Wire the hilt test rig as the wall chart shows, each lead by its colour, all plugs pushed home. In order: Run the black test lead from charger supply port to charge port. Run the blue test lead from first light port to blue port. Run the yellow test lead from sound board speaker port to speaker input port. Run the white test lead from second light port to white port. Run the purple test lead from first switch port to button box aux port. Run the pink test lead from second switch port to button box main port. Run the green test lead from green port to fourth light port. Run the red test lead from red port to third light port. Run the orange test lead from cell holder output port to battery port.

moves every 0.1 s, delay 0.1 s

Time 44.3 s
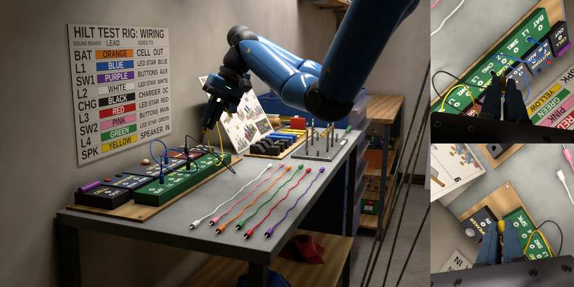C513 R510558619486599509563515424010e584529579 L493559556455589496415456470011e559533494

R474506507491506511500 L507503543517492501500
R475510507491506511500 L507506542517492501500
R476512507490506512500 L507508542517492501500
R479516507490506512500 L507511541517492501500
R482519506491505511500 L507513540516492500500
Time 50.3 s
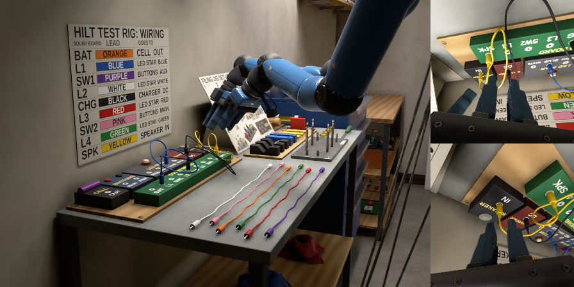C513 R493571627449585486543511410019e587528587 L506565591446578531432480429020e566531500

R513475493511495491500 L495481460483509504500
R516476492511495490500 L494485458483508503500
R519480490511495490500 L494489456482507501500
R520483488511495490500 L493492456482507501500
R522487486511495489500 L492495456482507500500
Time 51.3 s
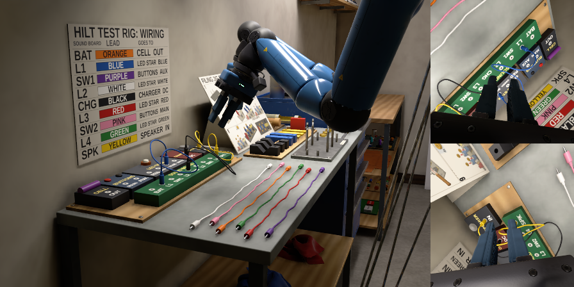C513 R516555615483597520565526429019e590534574 L499556544450586492416450478020e566537486

R524510485510495488500 L491508455483505495500
R524514485509495488500 L491510455483505495500
R523517486509496488500 L491511455483506494500
R522519487509496488500 L492513456483506493500
R520522487509496488500 L491516457483506493500
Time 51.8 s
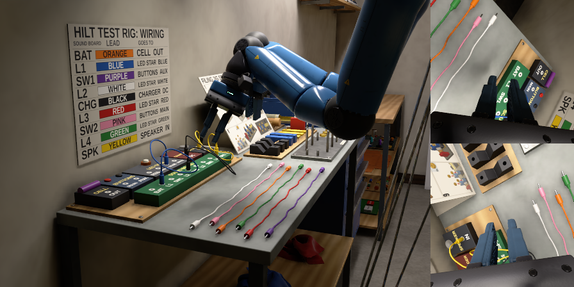C513 R530562607502593537576522439019e598538565 L494561518458585469410457503020e566539479

R518524489509496488500 L492519457483506493500
R516526490509495488500 L493521458484506493500
R514528491509495487500 L493524460485506493500
R511530493508496487500 L493529462485506492500
R508531495508496488500 L494533466484507492500
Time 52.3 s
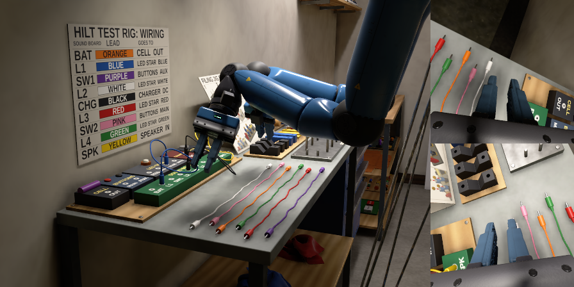C513 R539577601520582554585513450019e605541559 L490573495465579449406475525020e568541472

R506529496508495488500 L496534474485507492500
R504525497507495489500 L498532483486507492500
R502520498506496491500 L499527490488506493500
R501515499504497493500 L500521496492504495500
R501507499 L500511499496502498500
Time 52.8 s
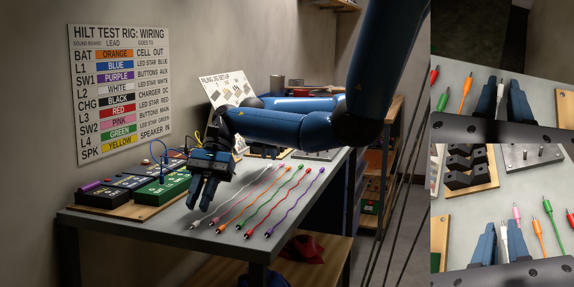C513 R541591599530568567591501458019e603540557 L489590484469568433408498540020e567541471

L501503500499501499500
R501500500500500500500
hold
hold
hold
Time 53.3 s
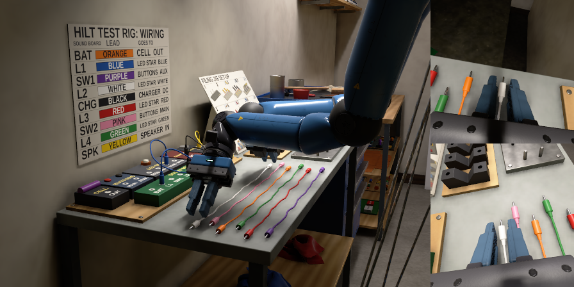C513 R542592599531567567591500458019e602540556 L489592484470567432409500541020e566541471

hold
R499500500
hold
hold
hold
R500508501 L499507501
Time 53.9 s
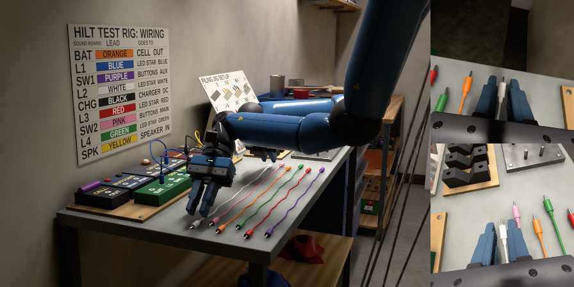C513 R541592599531567567591500458019e602540556 L489592484470567432409500541020e566541471

R499515501 L498514502
R499513501 L498513502
R499509500 L499508501
L500504501
hold
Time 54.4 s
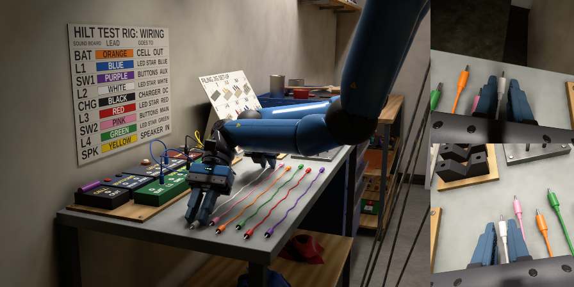C513 R541597600531567567591500458019e600540557 L488597484470567432409500541020e565541473

hold
R500501500500500500480 L500501500500501500480
hold
hold
hold
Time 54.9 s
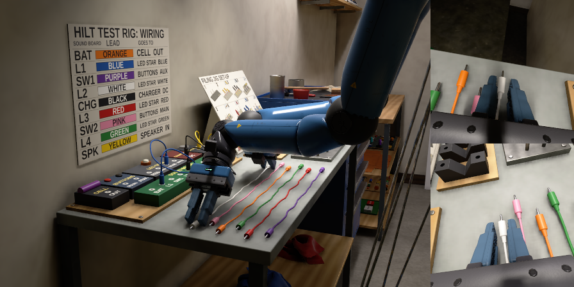C513 R541597600531567568591500458019e600540557 L488597485469567432409500542020e565541473

hold
hold
hold
hold
R499493501498502504500 L499493500505498501500
R498485501495503508500 L499485500509495502500
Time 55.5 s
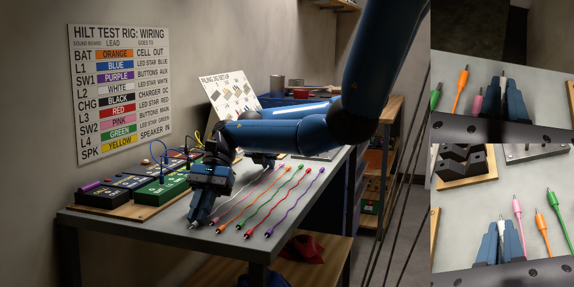C513 R541597599531567568591500458011e600540557 L488597485469567433409500542011e565541473

R498475501494505511500 L499476502512493503500
R496468500493506513500 L499469504515493504500
R491464499492507514500 L499464507516493505500
R486463498492507514500 L497463512516492504500
R481464498492506514500 L496465517516492503500
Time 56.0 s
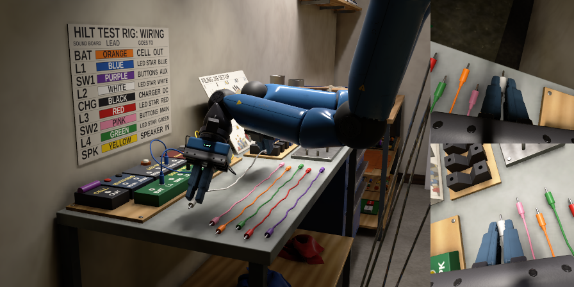C513 R538583600521581555585513449011e605541558 L487583487471580448406484529011e568542469

R477467497492506514500 L495468521516493503500
R473471496491506514500 L495471525516493504500
R470475496491506514500 L495474528516492503500
R468478495491506513500 L495477530517493503500
R467482494491506513500 L496482531517493503500
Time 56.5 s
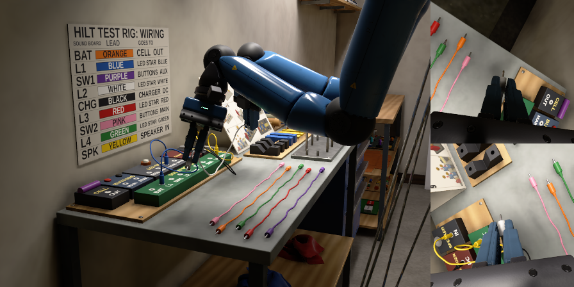C513 R525566597503592539573525436011e597538561 L485566499471591470404472508011e562540472

R466486494490506514500 L495486533517493502500
R465490495490506514500 L495489534517493502500
R464493495490506514500 L495493534517493502500
R464496494490505514500 L495496535517493502500
R465499494489506513500 L495499534517493501500
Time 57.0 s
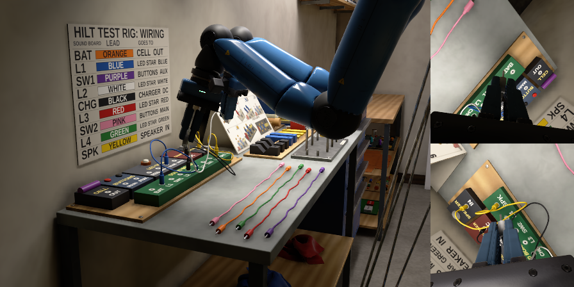C513 R505559594482596522557528423011e587534565 L482559517468595497406468485011e558538476

R465503494489506513500 L495503533517492501500
R465506495489506513500 L495506533517492501500
R466509495489506513500 L495509532517493501500
R468513495489506512500 L496513530517493500500
R470517496489507512500 L496517529517492500500
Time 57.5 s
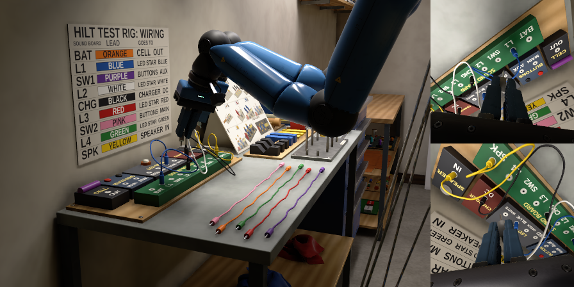C513 R486561591461592505541522412011e582531568 L478561536465591521411475462011e557538477

R472521496488507512500 L496521526517492500500
R475524497488507512500 L497525522517492500500
R482526499489507512500 L498526516517491500500
R489525499489507511500 L499525509516491500500
R495523500491506509500 L499522504513493500500
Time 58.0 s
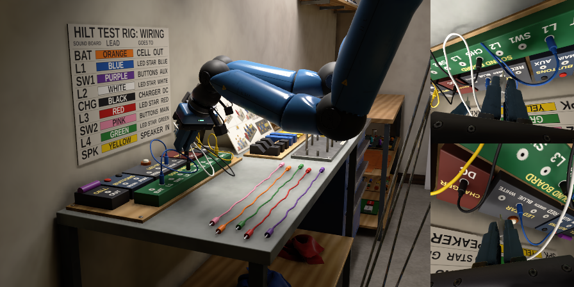C513 R471573589442581492525508404011e581530570 L476573550460581543419491442011e561539475

R498519500494505507500 L500518501509495500500
R500514500 L500513500
R500509500499500501500 L500510499
R500505500 L500505499500500500500
hold
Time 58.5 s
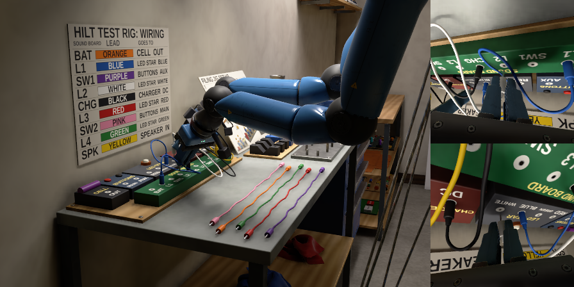C513 R469582589434574488518500402011e583531570 L476582551456574551424500435011e564541472

hold
hold
hold
hold
hold
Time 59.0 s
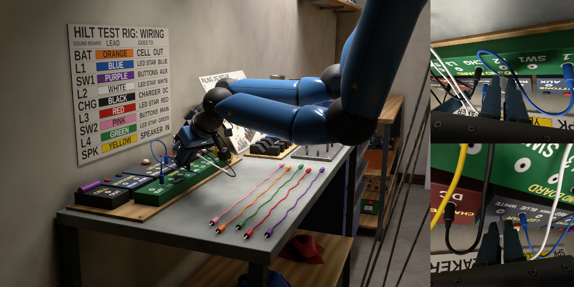C513 R469582589434574488518500402011e583531570 L476582551456574551424500435011e564541472

hold
R501502500 L501500501
R501504499 L501501501
R500505499 L501502501
R500505500 L501503500
L500504500
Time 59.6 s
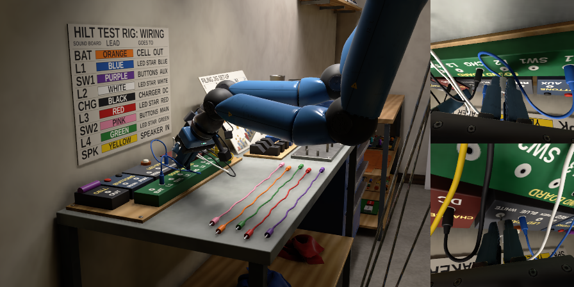C513 R469584589434574488518500402011e583531570 L476583551456574551424500435011e564541472

L500505500
L500503500
hold
hold
R501507500500500499500 L501507499
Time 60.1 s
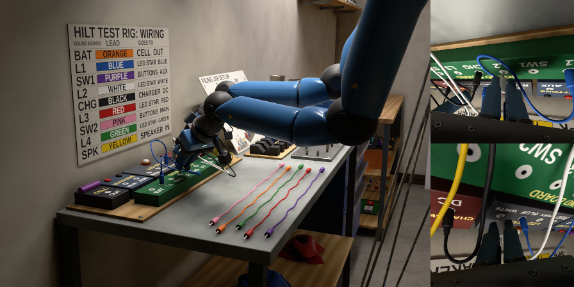C513 R469584589434574488518500402011e583531570 L476584551456574551424500435011e564541472

R502514500 L501513499499500499500
R502517500500500497500 L501517499498500498500
R501518500500500496500 L501518500497500497500
R501520500500500495500 L501520500
R500517500 L500517500
